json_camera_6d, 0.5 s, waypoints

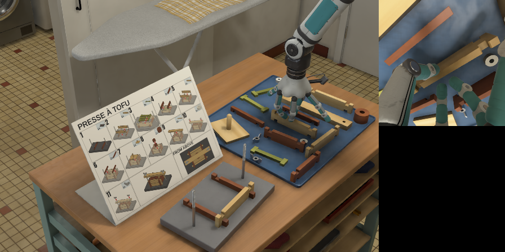R 333 -39 1807, 1 81 59, -68 44 -59, 23, tips 0 -19 146, 113 -37 129, 12 16 146, -11 15 146, -113 -37 129. Base. Camera 1086, -1 -81 -59
{"arm": {"position": [0.333, -0.039, 1.807], "rotation": [0.733, 0.395, -0.554, -0.681, 0.437, -0.588], "gripper": 0.023, "thumb": [0.000, -0.019, 0.146], "index": [0.113, -0.037, 0.129], "middle": [0.012, 0.016, 0.146], "ring": [-0.011, 0.015, 0.146], "little": [-0.113, -0.037, 0.129]}, "base": [0.000, 0.000, 0.000]}

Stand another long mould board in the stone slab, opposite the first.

{"arm": {"position": [0.330, -0.025, 1.818], "rotation": [0.733, 0.392, -0.555, -0.680, 0.432, -0.593], "gripper": 0.023, "thumb": [0.000, -0.019, 0.146], "index": [0.113, -0.037, 0.129], "middle": [0.012, 0.016, 0.146], "ring": [-0.011, 0.016, 0.146], "little": [-0.112, -0.037, 0.129]}, "base": [0.000, 0.000, 0.000]}
